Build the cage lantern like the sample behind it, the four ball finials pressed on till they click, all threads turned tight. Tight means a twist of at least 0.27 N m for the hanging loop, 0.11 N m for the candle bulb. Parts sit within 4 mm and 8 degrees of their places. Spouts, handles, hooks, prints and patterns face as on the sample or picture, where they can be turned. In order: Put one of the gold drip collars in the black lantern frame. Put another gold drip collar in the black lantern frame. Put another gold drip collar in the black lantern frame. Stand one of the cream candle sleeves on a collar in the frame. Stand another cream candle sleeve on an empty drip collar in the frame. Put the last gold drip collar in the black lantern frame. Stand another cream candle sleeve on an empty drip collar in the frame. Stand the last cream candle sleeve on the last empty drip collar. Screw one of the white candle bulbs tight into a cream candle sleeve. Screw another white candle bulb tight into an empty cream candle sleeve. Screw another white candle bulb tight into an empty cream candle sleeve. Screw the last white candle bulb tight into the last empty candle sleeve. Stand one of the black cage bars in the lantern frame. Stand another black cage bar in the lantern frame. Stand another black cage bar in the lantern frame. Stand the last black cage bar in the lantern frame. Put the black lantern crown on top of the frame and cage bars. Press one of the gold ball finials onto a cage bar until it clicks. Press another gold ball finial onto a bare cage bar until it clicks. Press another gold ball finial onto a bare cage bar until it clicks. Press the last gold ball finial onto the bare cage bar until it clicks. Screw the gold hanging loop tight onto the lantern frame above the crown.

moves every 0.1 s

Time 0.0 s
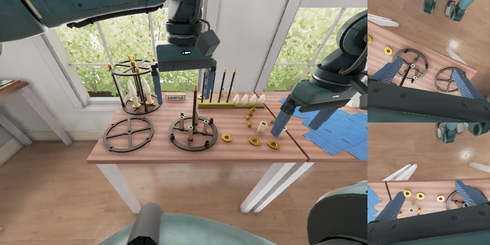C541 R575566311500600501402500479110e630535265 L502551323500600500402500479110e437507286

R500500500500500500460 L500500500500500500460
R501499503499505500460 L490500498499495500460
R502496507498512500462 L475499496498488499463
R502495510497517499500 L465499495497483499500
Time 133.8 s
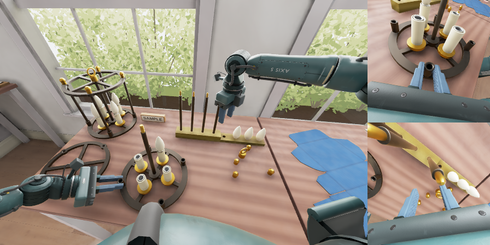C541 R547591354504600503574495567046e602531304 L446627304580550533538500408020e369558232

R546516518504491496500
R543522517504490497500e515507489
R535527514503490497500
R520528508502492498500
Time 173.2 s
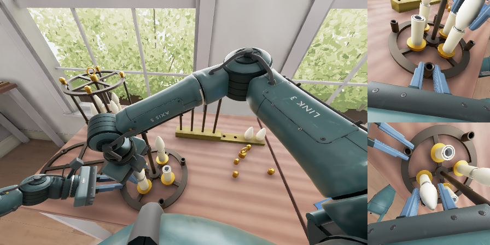C541 R467604302504599514530485594040e533531315 L446626304580550533538500408020e369557232

R499500500500445500500
R499500499499445500500
R499500499499446500500
R499500499500446500500
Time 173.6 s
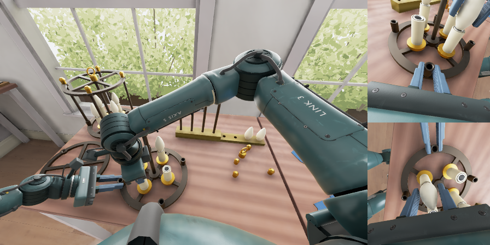C541 R466604302493599513453485587040e539532317 L446626304580550533538500408020e369557232

R499500499500445500500
R500500499500446500500
R500500499500446500500
R500500499500450500500e506503501
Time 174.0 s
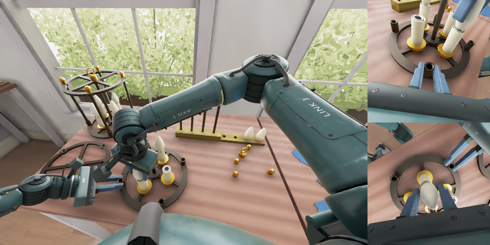C541 R466604302486599505405485527040e544535318 L446626304580550533538500408020e369557232

R499500500500468500500
R500499500
hold
R500500500500500500500
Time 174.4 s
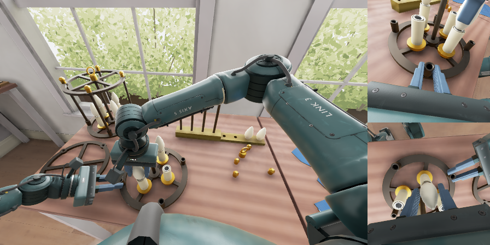C541 R466604302485599501401485499040e545535318 L446626304580550533538500408020e369557232

hold
hold
R500500500500522500486
R500500500500545500500
R501500500500554500500
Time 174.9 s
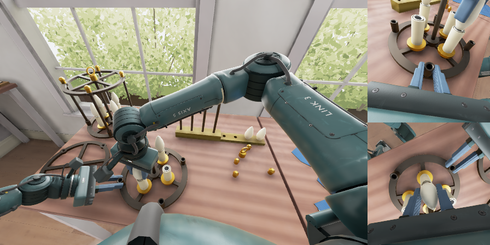C541 R466604302487599506409485539033e544533318 L446626304580550533538500408020e369557232

R500500501500554500500
R500500501500554500500
R500501501500554500500
R500501501500555500500
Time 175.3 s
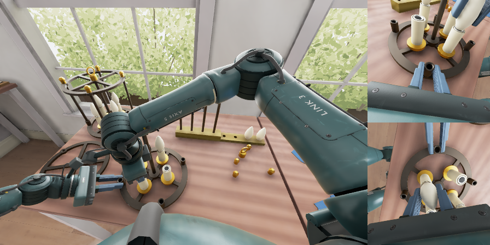C541 R467604302494599513456485588032e539532317 L446626304580550533538499408020e369557232

R500501501501554500500
R500501501501555500500
R500501501501555501500e488497496
R500501502501554501500
